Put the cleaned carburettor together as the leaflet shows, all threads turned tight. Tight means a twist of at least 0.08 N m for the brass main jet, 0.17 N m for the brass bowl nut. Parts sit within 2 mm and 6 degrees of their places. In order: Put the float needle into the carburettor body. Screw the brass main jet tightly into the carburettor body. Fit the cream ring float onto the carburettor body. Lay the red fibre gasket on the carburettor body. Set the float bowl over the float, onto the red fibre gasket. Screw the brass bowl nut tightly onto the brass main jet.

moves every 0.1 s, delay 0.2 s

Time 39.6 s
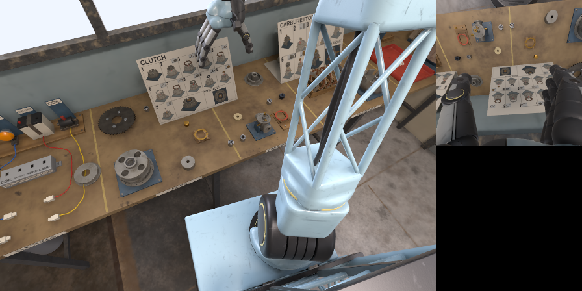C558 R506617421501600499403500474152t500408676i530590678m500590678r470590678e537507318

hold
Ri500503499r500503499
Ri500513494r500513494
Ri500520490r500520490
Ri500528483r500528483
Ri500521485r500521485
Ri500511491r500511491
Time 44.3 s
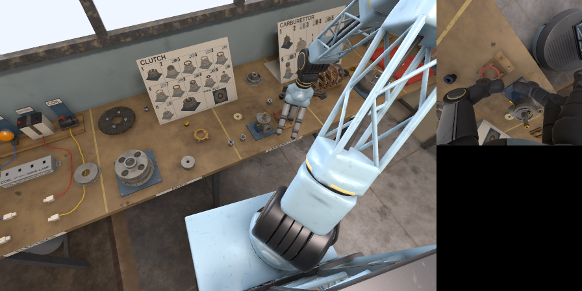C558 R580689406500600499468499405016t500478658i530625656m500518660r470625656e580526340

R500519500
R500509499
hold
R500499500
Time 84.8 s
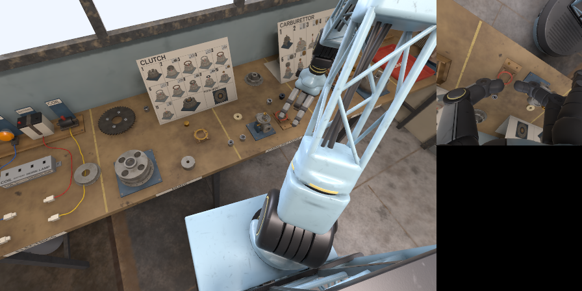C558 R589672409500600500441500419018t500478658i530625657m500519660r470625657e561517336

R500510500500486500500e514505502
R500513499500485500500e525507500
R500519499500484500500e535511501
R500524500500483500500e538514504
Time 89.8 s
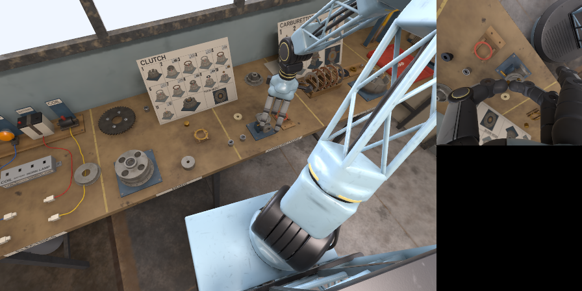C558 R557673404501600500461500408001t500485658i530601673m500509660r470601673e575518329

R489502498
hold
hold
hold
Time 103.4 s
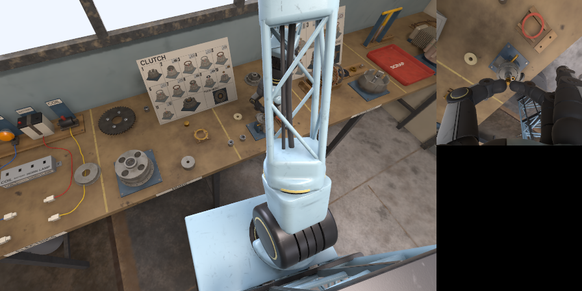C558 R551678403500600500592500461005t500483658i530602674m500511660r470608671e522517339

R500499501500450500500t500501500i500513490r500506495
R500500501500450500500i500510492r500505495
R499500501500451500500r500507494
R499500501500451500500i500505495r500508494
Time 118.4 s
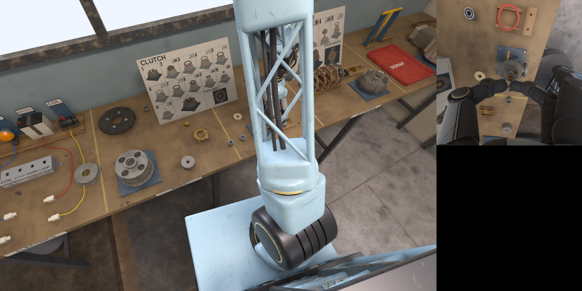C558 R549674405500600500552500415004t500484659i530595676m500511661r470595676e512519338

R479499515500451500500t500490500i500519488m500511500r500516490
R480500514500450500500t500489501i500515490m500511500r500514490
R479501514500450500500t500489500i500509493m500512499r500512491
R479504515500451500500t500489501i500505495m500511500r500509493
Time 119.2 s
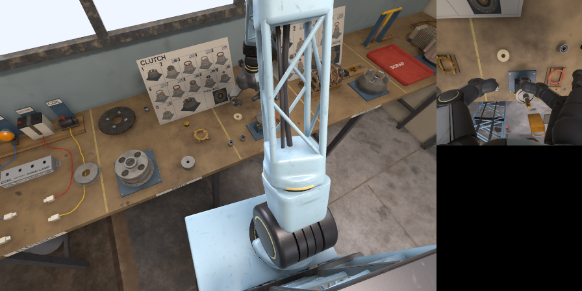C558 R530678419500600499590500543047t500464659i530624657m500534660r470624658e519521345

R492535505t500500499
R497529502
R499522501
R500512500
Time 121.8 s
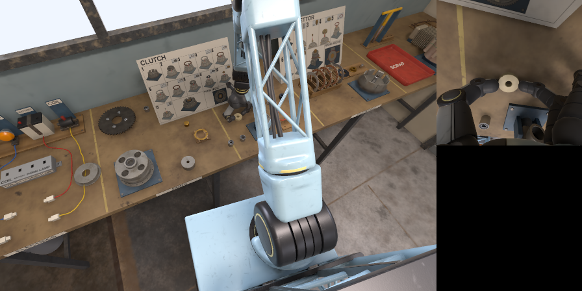C558 R525707423500600500586500552035t500469658i530624657m500528661r470624657e517538365

Ri500493506r500493506
Rt500503499i500492506m500495498r500492506
Ri500493506r500492506
Ri500492505r500492506
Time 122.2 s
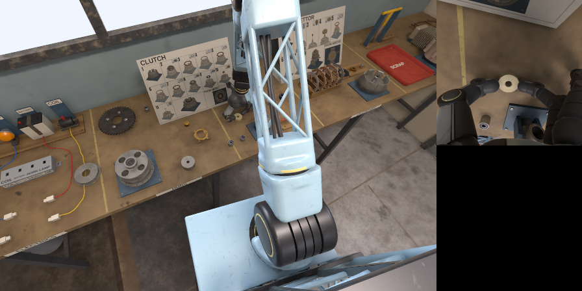C558 R525707423500600500586500552034t500469658i530618662m500526659r470618662e517538364

R500499500i500493505r500493505
R500491500i500492505r500493505
R500480499
R501466499
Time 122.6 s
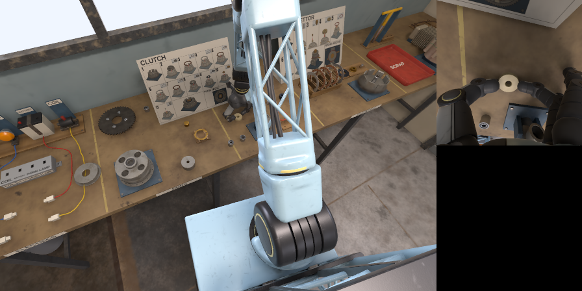C558 R525706423500600500586500552033t500469658i530609668m500526660r470609669e517537363

R503456498
R506450496499502500500
R509449493499504500500
R517452489499505500500
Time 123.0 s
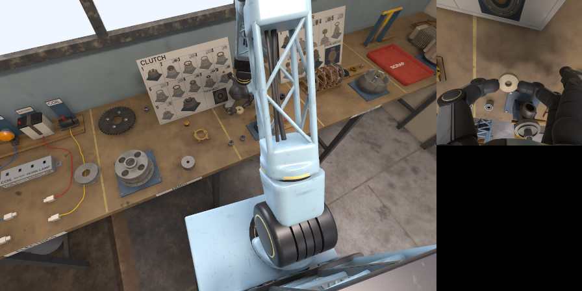C558 R526688422500600500586500551033t500469658i530606670m500526660r470606671e518527352

R525459484500506500500
R533473478500506500500
R538487474499505500500
R537499475499504500500
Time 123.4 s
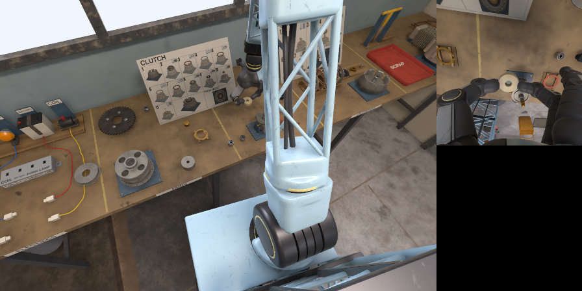C558 R534672416500600501590500544033t500469658i530606670m500526660r470606671e521518340

R533505478499504500500
R523508484
R515510490
R507508495
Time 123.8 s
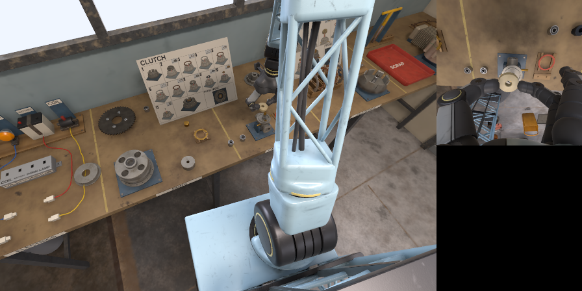C558 R550672405499600500592501538033t500469658i530606670m500526660r470606671e529514334

hold
hold
hold
R500506500
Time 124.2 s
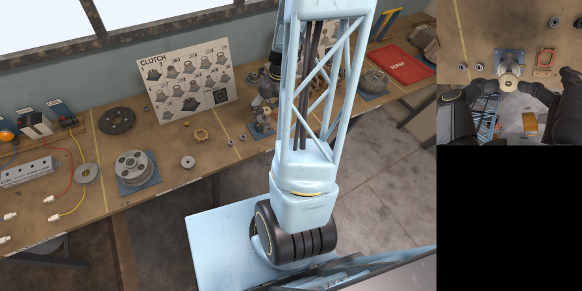C558 R551674403499600500592501539033t500469658i530606670m500526660r470606671e530514335

R500512500
R500515500t500503498i500499501m500497500
R500515499t500503498
R500513499t500502499m500496499
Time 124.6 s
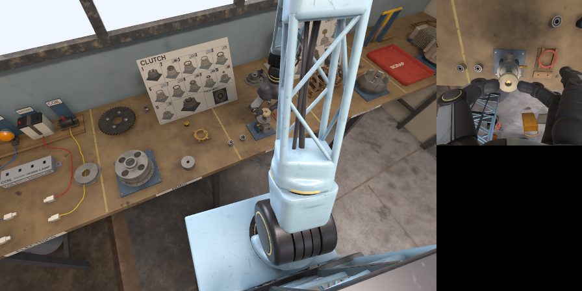C558 R551678403500600500592501539031t500470658i530606670m500525659r470606671e530516338

R500510500t500502500
R500506500m500495498
hold
Rt500503499
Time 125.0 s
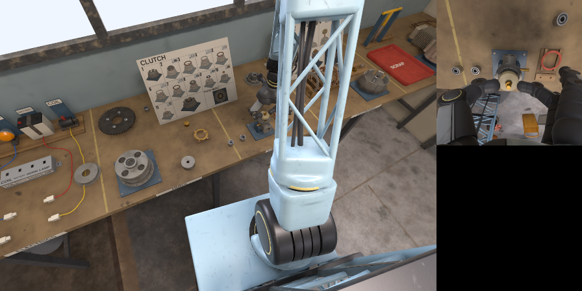C558 R551682403500600500592501539031t500470658i530605671m500525659r470606671e530518341

hold
hold
hold
Rt500500503i500499500m500499502r500499500
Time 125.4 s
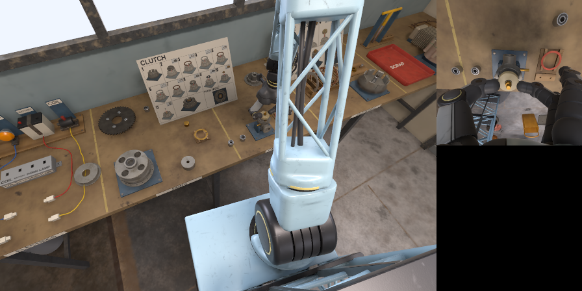C558 R551682404500600500592500539031t500470658i530605671m500524659r470606671e530518341

Rt500487513i500495502m500515514r500495502
Rt500464521i500490505m500542522r500490505
Rt500448516i500488506m500556516r500487506
Rt500455507i500490505m500548504
hold
Rt500488498m500512497
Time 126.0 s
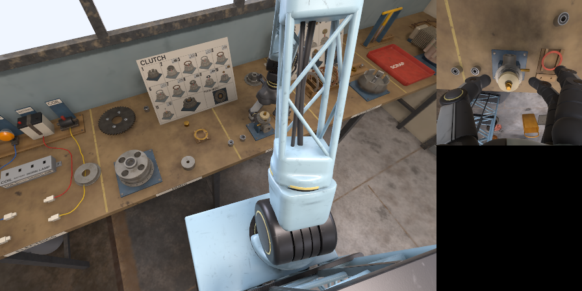C558 R551683403500600500592501539100t500440678i530597675m500563681r470597675e530518341

Rt500493498m500504499
Rt500495498i500499500m500501499r500498500
R500496500t500501499i500496500m500496500r500495501
R500491500t500506499i500493500m500492500r500492500
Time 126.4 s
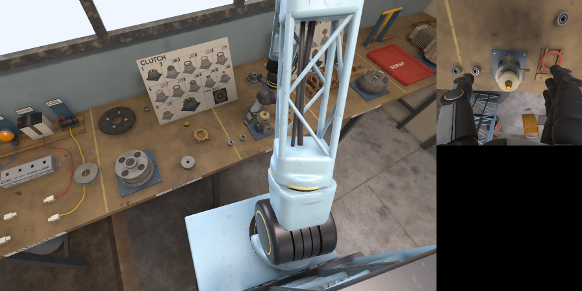C558 R551682403500600500592501539152t500412677i530591678m500590678r470591677e530518342

R501485500500501500500t500509499i500491500m500490500r500490500
R502481501t500510500i500490500m500490500r500490500
R506478505500502500500t500509500i500490500m500490500r500490500
R512476509t500507500i500489500m500490500r500490500
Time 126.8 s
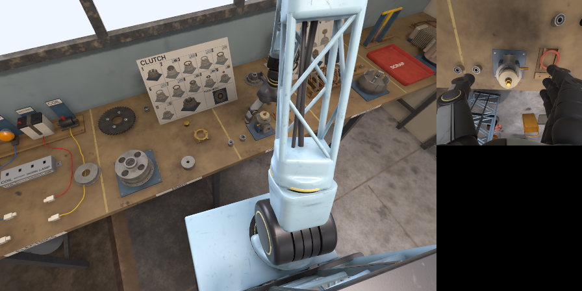C558 R552679403499600500593501538143t500416676i530583678m500582678r470582678e530516339

R517480514500502500500t500506500i500489500m500489500r500489500
R522486517500503499500t500506500i500489500m500489500r500489500
R525492519500504499500t500507500i500489500m500489500r500489500
R526497520500504500500t500507499i500489500m500489500r500489500
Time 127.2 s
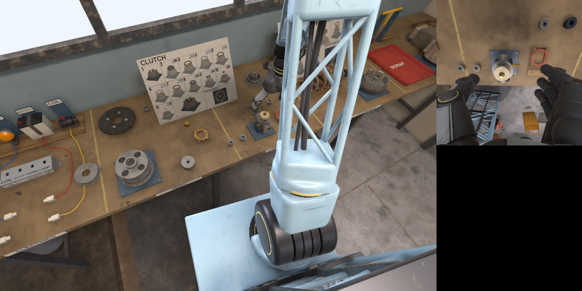C558 R556669407499600500594500535120t500425676i530570678m500569678r470569678e531514334

R526503519500503500500t500508499i500489500m500489500r500489500
R525509519500503500500t500509499i500489500m500489500r500489500
R522515517500503500500t500510500i500489500m500490500r500489500
R519522514500503500500t500510500i500495500m500495500r500495500
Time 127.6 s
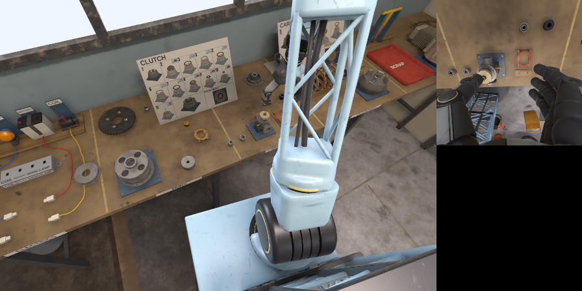C558 R567668415500600500595500530099t500433676i530556678m500555678r470556678e534517340

R514526511501503500500t500510500i500495500m500496500r500496500
R510528507501503500500t500510500
R507527504501502499500t500499500i500499500m500499500r500499500
R504526503t500507499i500495499m500495499r500495499
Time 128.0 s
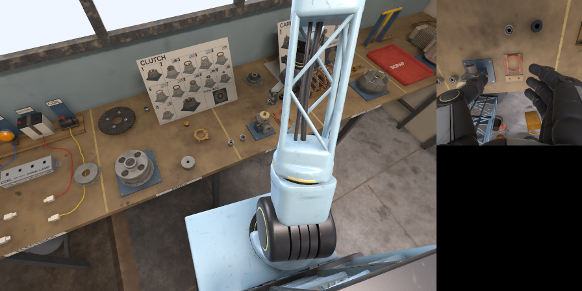C558 R576677421499600499597501526080t500444676i530547678m500547678r470547678e538524351

R502523502t500502500i500499500m500499500r500499500
R502519501500501500500t500505500
R501515500t500504500i500499500m500499500r500499500
R500512499t500510499i500495499m500495499r500495499
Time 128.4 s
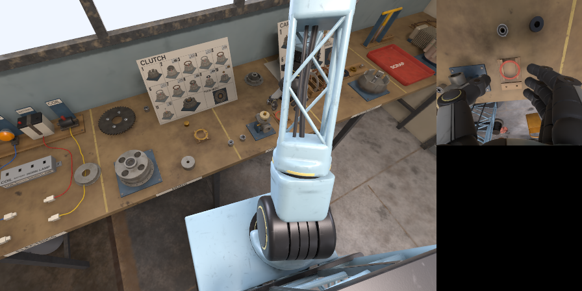C558 R578688423500600500597500524071t500450676i530543678m500543678r470544678e540530359

R500508499t500502500i500501500m500501500r500501500
R500503500
hold
Rr500501500
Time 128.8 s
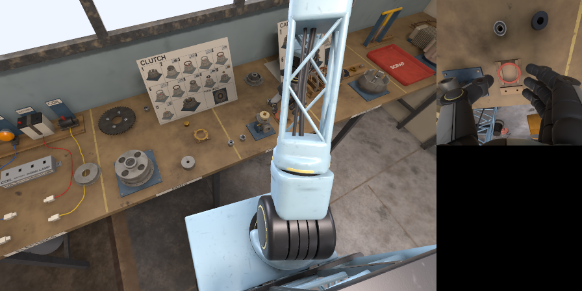C558 R578693423500600500597500523064t500455675i530542678m500543678r470543678e541533362

hold
R500505500t500499500
R501513498
R501518498
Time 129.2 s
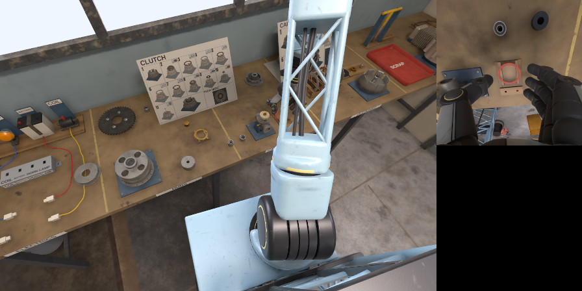C558 R578694423500600500597500523068t500454676i530545678m500545678r470545678e541533362

R501518499
R501515500
R500512500
R500507500
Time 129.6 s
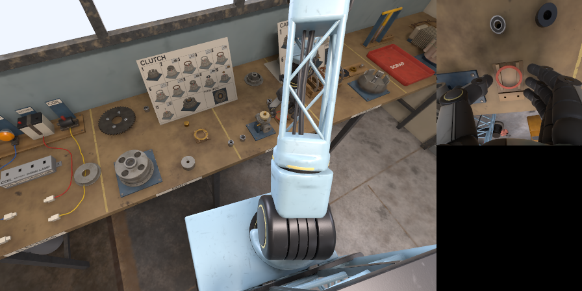C558 R579702422500600500597500523068t500453676i530545678m500545678r470545678e543537366

R500502500
hold
hold
Rt500502500i500498500m500498500r500498500
Rt500505500i500495500m500495500r500495500
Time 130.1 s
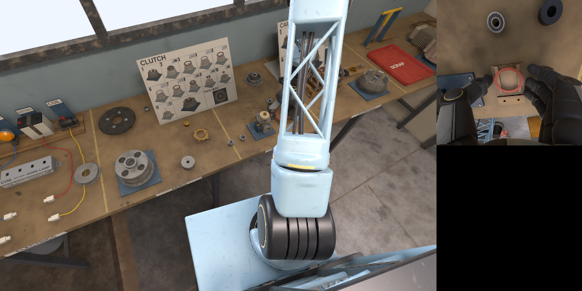C558 R579703422500600500597500523068t500453676i530545678m500545678r470545678e544539367

hold
Rt500505500i500496500m500495500r500495500
Rt500502500i500499500m500499500r500498500
Rt500505500i500497500m500497500r500497500
Rr500497500
Rt500505499r500496499
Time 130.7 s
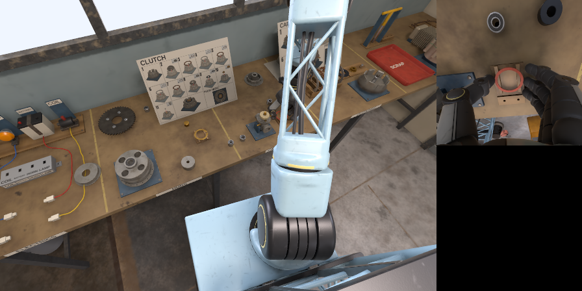C558 R579703422500600500597500523059t500458676i530540678m500540678r470542678e543538367

Ri500498499m500495499r500495499
Rr500496500
Rt500503500i500499500m500496499r500497500
R499499500t500502500
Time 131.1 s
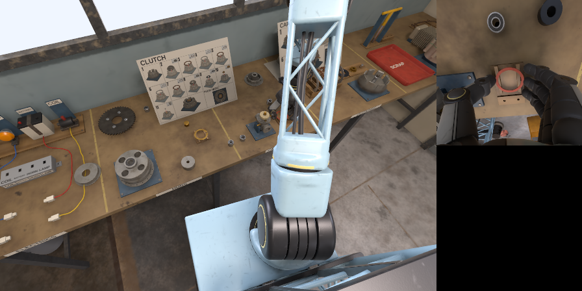C558 R579703422500600500597500523057t500460676i530537678m500540678r470541678e543538367

R499491500m500497500
R499479500
R499465499t500501500i500501500r500499500
R498457497
